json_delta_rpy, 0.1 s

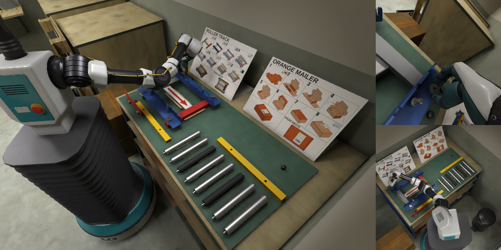R 490 -563 63, 0 0 -100, 73 68 0, 24, tips 11 26 124, 24 65 125, 6 66 125, -10 40 65, -21 39 59. Base. Camera -639 -605 757, 69 3 -73, -3 -100 -6

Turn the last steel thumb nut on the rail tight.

{"arm": {"position": {"x": -1.4, "y": 6.0, "z": 0.1}, "grip": 0.22}}
